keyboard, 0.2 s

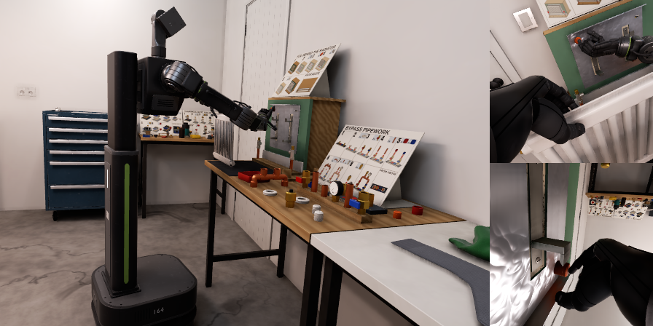R 150 -20 1858, 51 -71 49, -35 34 87, 20, tips 12 17 104, 12 61 105, 5 37 62, -8 33 55, -18 33 50. L -148 38 1897, 35 89 -30, -91 24 -34, 17, tips 12 -24 104, 18 -54 105, 3 -54 105, -11 -53 103, -24 -54 92. Base. Camera 1078, 1 16 99, 100 -7 0

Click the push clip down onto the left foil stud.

R> a2 s1 index 1 1 1 L> x15
